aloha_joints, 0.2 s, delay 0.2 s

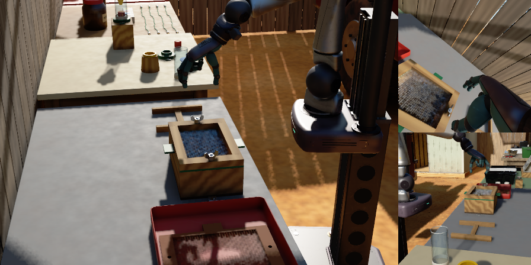R joints -39 -1 -11 104 -15 42 25, 465 194 259, 0 0 -100, 98 20 0, 79, tips 15 0 124, 24 94 125, 7 94 125, -10 40 66, -21 39 60. Torso joints 600. Base. Camera 399 1802 870, 4 -90 -44, -100 -4 0
[-0.680, -0.020, -0.190, 1.819, -0.268, 0.733, 0.430, 0.83, 0.015, 0.000, 0.124, 0.024, 0.094, 0.125, 0.007, 0.094, 0.125, -0.010, 0.040, 0.066, -0.021, 0.039, 0.060, 0.600, 0.000, 0.000, 0.000]

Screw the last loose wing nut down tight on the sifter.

done
